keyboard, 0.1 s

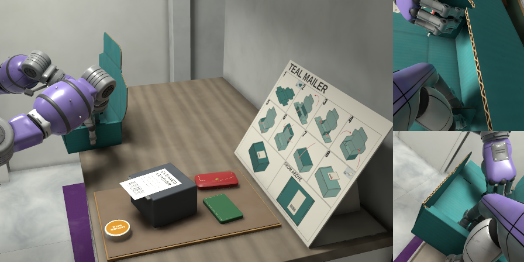R -299 598 1175, 2 100 -3, -42 4 91, 24, tips 15 27 124, 22 66 125, 4 66 125, -13 66 122. L -340 601 1371, 38 79 48, -78 0 63, 0, tips 13 -39 124, 21 -51 126, 3 -51 124, -12 -51 120. Base. Camera 633, 0 44 90, 100 0 0

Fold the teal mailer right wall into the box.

R> r3 middle 0 1 0
